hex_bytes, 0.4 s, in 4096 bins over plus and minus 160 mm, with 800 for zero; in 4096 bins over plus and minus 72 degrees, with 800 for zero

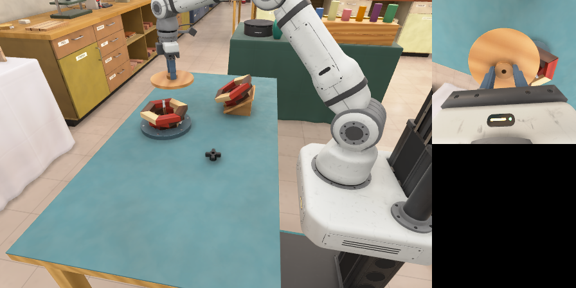R -163 354 924, 0 100 0, 34 0 -94, 38. Base. Camera 513, 0 59 81, 100 0 0

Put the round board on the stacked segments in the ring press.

5EFB9282C800800800FFF800800800
